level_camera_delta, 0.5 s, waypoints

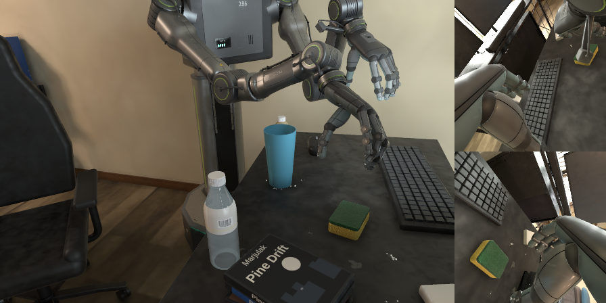R 237 315 633, -36 82 -44, 77 0 -63, 88, tips 18 3 148, 25 108 149, 5 108 149, -15 109 144, -33 111 128. L 371 239 898, 0 100 0, -40 0 92, 114, tips 18 13 147, 25 -124 148, 5 -124 149, -15 -125 145, -33 -123 122. Camera 471, -3 41 91, 100 8 0

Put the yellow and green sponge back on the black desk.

done
